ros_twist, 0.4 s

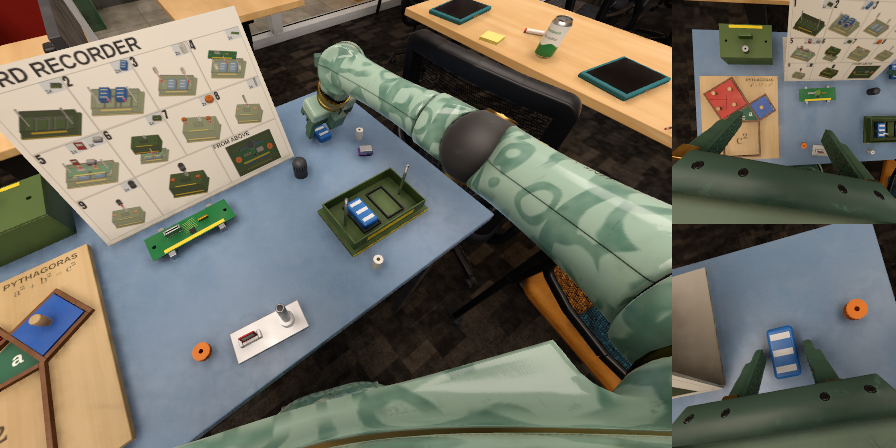R 742 -110 22, 41 16 -90, 38 -93 0, 53. L 368 330 363, 34 5 -94, 14 -99 0, 110. Base. Camera 173 -16 468, 53 -13 -84, -23 -97 0

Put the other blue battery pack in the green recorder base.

right_twist: {linear: {x: -0.001, y: 0.001, z: -0.001}, angular: {x: 0.00, y: 0.00, z: 0.00}}
right_gripper: {position: 0.024}
left_twist: {linear: {x: 0.000, y: 0.000, z: 0.000}, angular: {x: 0.00, y: 0.00, z: 0.00}}
left_gripper: {position: 0.110}
cmd_vel: {linear: {x: 0.000, y: 0.000}, angular: {z: 0.000}}
